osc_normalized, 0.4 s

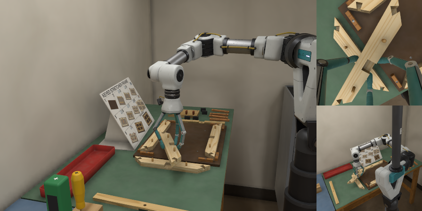R 520 -34 80, 0 1 -100, -97 -25 0, 48, tips 0 -37 199, 23 15 198, -23 15 198. Base. Camera 446 1044 556, 11 -96 -27, -99 -11 -2

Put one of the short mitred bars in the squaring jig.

[-0.034, -0.139, 0.001, 0.003, 0.001, 0.637, 0.63, 0.000, 0.000, 0.000, 0.000, 0.000, 0.000, 0.000, 0.000, 0.000, 0.000, 0.000, 0.000]
